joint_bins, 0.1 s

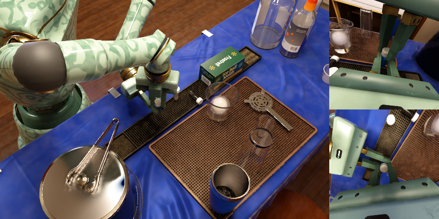R joints -19 142 35 116 142 -73 167, 497 -233 127, -1 1 -100, 99 -10 -1, 20. L joints 118 -11 -118 105 25 -71 -44, 497 -233 98, 64 -71 -29, -74 -67 1, 16. Torso joints 145. Camera 544 -777 840, -3 59 -81, 100 6 0

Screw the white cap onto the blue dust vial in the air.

128 128 128 128 128 128 128 0 128 128 128 128 128 128 128 0 128
